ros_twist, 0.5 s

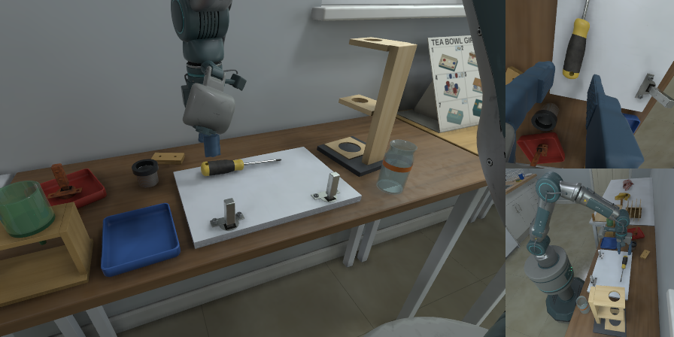R 576 22 100, -1 0 -100, -98 19 1, 48. Base. Camera 88 210 378, 73 -43 -53, -50 -86 1

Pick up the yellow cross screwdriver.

twist: {linear: {x: 0.007, y: -0.002, z: -0.002}, angular: {x: 0.01, y: 0.00, z: 0.06}}
gripper: {position: 0.048}
cmd_vel: {linear: {x: 0.000, y: 0.000}, angular: {z: 0.000}}
